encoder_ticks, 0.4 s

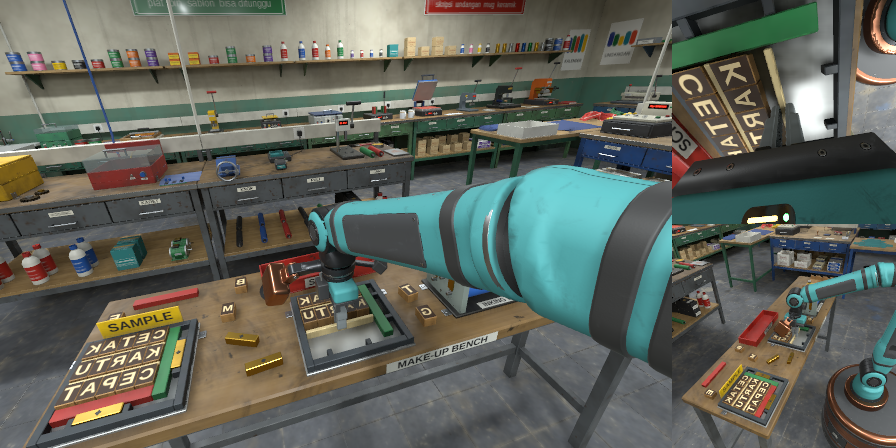R joints -1 -11 122 0 69 -81, 523 6 32, 0 1 -100, -99 15 0, 7. Camera 71 209 498, 82 -37 -43, -43 -90 -5
2041,1926,3435,2052,2831,1131,7

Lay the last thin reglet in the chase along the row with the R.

2042,1926,3435,2052,2832,1136,22
